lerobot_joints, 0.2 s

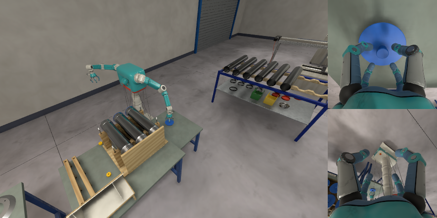R joints 46 77 -22 110 96 -111 -130, 390 -397 527, -3 5 -100, -99 13 4, 76, tips 0 -44 123, 44 0 123, 0 44 123, -44 0 123. L joints -47 30 26 67 65 -50 -110, -125 634 61, 2 1 -100, -71 70 0, 58, tips 0 35 123, 36 0 123, 0 -36 123, -36 0 123. Torso joints 479. Base. Camera 863 1671 1464, -50 -58 -64, -73 68 -4
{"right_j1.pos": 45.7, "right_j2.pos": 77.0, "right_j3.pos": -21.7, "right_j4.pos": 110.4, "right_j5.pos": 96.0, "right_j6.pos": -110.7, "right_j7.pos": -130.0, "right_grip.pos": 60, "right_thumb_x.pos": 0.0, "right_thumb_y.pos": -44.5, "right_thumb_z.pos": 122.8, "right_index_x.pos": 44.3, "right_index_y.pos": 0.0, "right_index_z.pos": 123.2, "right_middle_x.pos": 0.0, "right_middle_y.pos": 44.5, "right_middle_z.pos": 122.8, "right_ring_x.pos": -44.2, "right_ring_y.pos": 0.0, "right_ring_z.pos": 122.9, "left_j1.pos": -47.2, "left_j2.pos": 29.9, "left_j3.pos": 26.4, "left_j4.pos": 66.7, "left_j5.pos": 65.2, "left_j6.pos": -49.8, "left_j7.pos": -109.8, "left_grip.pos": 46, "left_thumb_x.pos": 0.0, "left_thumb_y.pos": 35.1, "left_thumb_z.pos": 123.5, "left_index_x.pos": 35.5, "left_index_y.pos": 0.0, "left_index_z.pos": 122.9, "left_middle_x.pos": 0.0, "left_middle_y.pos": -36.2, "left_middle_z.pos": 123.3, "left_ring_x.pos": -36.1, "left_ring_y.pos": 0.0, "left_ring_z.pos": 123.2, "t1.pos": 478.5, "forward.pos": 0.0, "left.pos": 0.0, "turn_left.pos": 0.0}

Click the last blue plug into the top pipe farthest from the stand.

{"right_j1.pos": 45.6, "right_j2.pos": 77.0, "right_j3.pos": -21.7, "right_j4.pos": 110.4, "right_j5.pos": 96.1, "right_j6.pos": -110.7, "right_j7.pos": -130.0, "right_grip.pos": 60, "right_thumb_x.pos": 0.0, "right_thumb_y.pos": -45.1, "right_thumb_z.pos": 122.7, "right_index_x.pos": 45.1, "right_index_y.pos": 0.0, "right_index_z.pos": 123.1, "right_middle_x.pos": 0.0, "right_middle_y.pos": 44.7, "right_middle_z.pos": 122.9, "right_ring_x.pos": -44.4, "right_ring_y.pos": 0.0, "right_ring_z.pos": 122.9, "left_j1.pos": -43.1, "left_j2.pos": 29.5, "left_j3.pos": 25.5, "left_j4.pos": 59.5, "left_j5.pos": 65.8, "left_j6.pos": -47.3, "left_j7.pos": -113.7, "left_grip.pos": 29, "left_thumb_x.pos": 0.0, "left_thumb_y.pos": 22.3, "left_thumb_z.pos": 123.5, "left_index_x.pos": 24.2, "left_index_y.pos": 0.0, "left_index_z.pos": 122.9, "left_middle_x.pos": 0.0, "left_middle_y.pos": -24.3, "left_middle_z.pos": 123.3, "left_ring_x.pos": -24.3, "left_ring_y.pos": 0.0, "left_ring_z.pos": 123.2, "t1.pos": 478.5, "forward.pos": 0.0, "left.pos": 0.0, "turn_left.pos": 0.0}
